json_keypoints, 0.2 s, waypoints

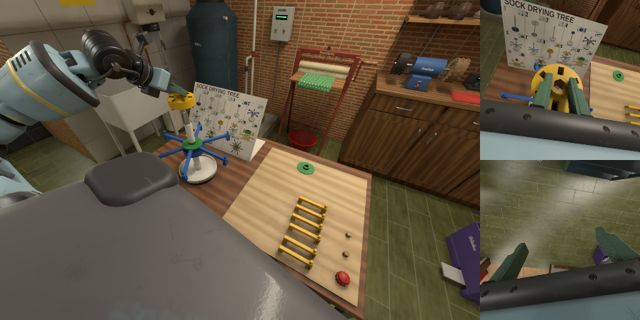R 367 -403 1197, 1 1 -100, 86 51 1, 110. L 414 552 1198, 76 10 -64, 15 -99 1, 25. Base. Head 39 44. Camera 107 52 1425, 56 46 -69, 63 -78 0
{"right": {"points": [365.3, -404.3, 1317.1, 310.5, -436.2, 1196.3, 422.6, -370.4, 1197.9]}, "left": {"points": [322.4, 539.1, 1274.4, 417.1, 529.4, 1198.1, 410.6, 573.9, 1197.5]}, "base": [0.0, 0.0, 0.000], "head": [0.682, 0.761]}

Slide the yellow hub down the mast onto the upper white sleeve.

{"right": {"points": [363.9, -404.1, 1317.3, 310.5, -436.3, 1195.9, 422.6, -370.5, 1198.8]}, "left": {"points": [324.2, 537.5, 1258.0, 416.6, 540.1, 1180.9, 413.7, 560.0, 1180.7]}, "base": [-0.7, -0.4, 0.000], "head": [0.680, 0.760]}
